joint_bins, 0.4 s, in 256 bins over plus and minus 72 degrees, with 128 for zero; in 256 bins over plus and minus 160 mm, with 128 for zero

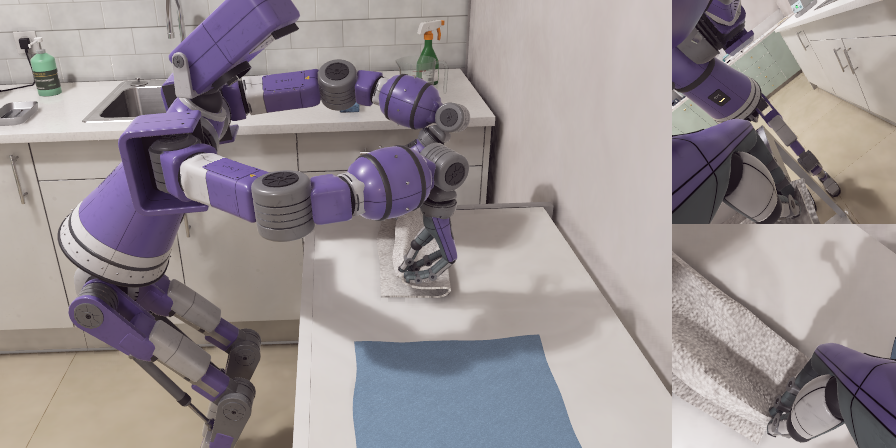R joints 125 53 -91 80 94 -96 32, 511 -295 57, -66 5 -75, 74 -5 -67, 0, tips 17 37 126, 23 51 126, 4 46 125, -13 47 122. L joints 131 8 -120 44 -44 114 28, 530 112 42, -8 0 -100, 99 -8 -8, 1, tips 15 -33 126, 17 -49 125, 5 -49 126, -13 -47 122. Torso joints 345. Camera 375 -1399 712, 0 89 -45, 100 -2 -3

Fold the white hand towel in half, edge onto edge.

125 124 127 121 130 125 125 0 128 128 128 128 128 128 128 128 128 128 128 128 128 128 128 128 128 128 128 0 128 128 128 128 128 128 128 128 128 128 128 128 128
